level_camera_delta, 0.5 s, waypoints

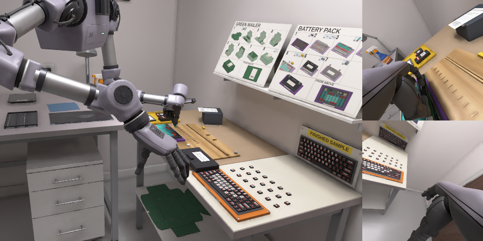R -29 378 696, 0 100 0, 100 0 -10, 96, tips 15 -12 123, 26 105 124, 5 106 125, -16 106 122, -40 102 103. L -9 532 1536, 0 100 2, 36 2 -93, 13, tips 15 -26 109, 22 -63 110, 5 -45 64, -12 -42 57, -28 -40 52. Base. Camera 593, 2 32 95, 100 -6 0

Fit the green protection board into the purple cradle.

R500500500t500500500 L480517504500475501487t500495498i500505498m500500500r500500500l500500500 B500500500
